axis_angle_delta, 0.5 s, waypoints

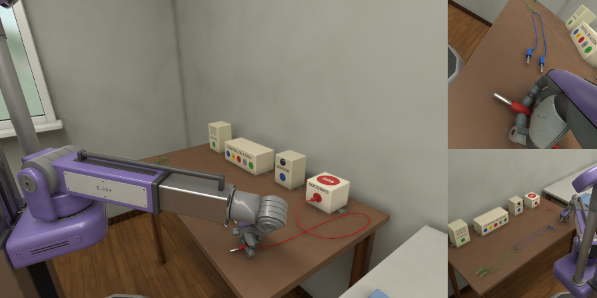R 528 -291 -5, -8 1 -100, 15 99 0, 0, tips 17 34 104, 19 60 104, 6 36 87, -9 31 78, -18 32 70. Base. Camera 243 -829 549, 37 86 -34, 91 -41 -5

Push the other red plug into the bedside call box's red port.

position: 0.0 0.0 0.4; thumb: 0.3 1.9 -1.0; index: 0.4 -1.8 -1.1; middle: 0.1 -0.4 -0.7; ring: 0.0 -0.2 -0.7; little: 0.3 -0.1 -0.7
base: 0.0 0.0 0.0
